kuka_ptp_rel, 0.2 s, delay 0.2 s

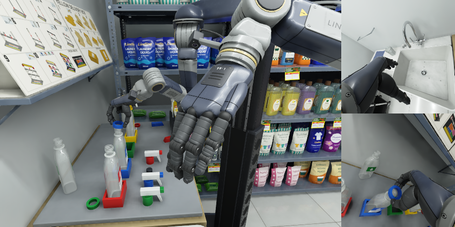R joints -31 1 19 116 -47 -95 58, 411 -287 264, 11 -20 -97, 48 -85 23, 36, tips 15 18 125, 24 70 126, 6 69 126, -10 42 56, -22 42 51. L joints 51 75 -74 108 51 -86 48, 518 198 399, 0 0 -100, -100 0 0, 96, tips 15 12 123, 21 -106 124, 4 -106 125, -13 -107 122, -28 -104 102. Torso joints 826. Base. Camera 730 351 563, -65 -67 -36, -72 70 -1

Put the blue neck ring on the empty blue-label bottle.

R: PTP_REL {A1 0.48, A2 -0.13, A3 0.40, A4 -0.30, A5 0.41, A6 0.86, A7 -0.22}
R: GRIP(21.4)
